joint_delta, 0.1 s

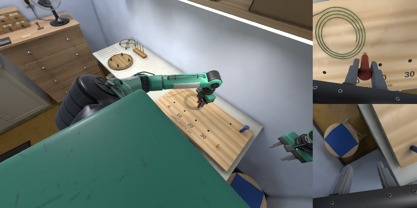R joints 57 29 -66 81 62 -91 59, 653 -181 162, -1 0 -100, 25 97 0, 50. L joints 40 35 -48 93 51 -97 25, 592 248 136, 0 1 -100, -25 -97 -1, 24. Torso joints 800. Base. Camera 99 57 779, 34 46 -82, 80 -60 0

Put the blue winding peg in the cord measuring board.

R511443492449483503507500 L465569520544527517483476
